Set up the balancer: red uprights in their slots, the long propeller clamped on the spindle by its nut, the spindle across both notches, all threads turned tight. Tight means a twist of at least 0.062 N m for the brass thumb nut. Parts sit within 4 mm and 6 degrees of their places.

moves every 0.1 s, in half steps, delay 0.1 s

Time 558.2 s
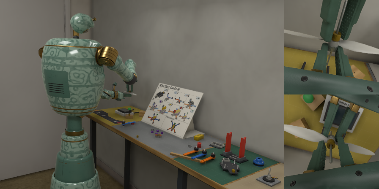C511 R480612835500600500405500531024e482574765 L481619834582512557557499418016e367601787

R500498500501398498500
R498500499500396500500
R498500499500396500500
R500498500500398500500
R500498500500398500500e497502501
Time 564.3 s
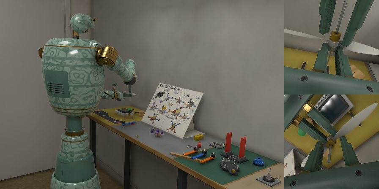C511 R481612835500600500496500600034e481575765 L481619834582512557557499418015e367601787

R500480500
R500460500
R501438498e528464508
R502428496e549444506
R511426483e564438495
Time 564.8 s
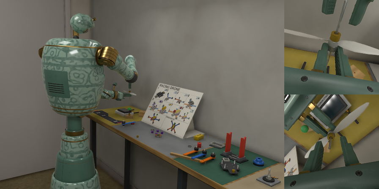C511 R481602835501600501496499600034e483571766 L481619834582512557557499418015e367601787

R520430470e573436482
R532438453e584432466
R539448444e584434454
R535460446e567446456
R527470458497500501500e547456464
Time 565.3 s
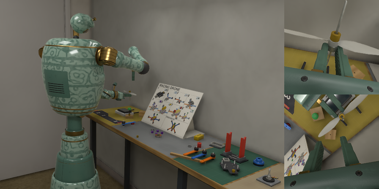C511 R488585825501600501496499600034e504554759 L481619834582512557557499418015e367601787

R515484476
hold
hold
R500498500
L496498500
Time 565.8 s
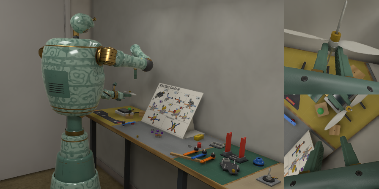C511 R491582821501600500495500600034e510548754 L481619834582512557557499418015e367601787

L477494506
L451488515
L429482523
L413480526
L409480526
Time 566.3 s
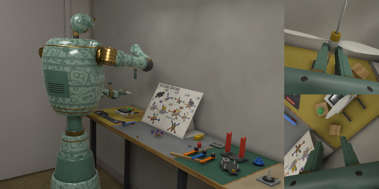C511 R491582821501600500495500600034e510548754 L469617838582512557557499418015e356603790

L411478527
L424480523
L440486518
L469492511
L491496504
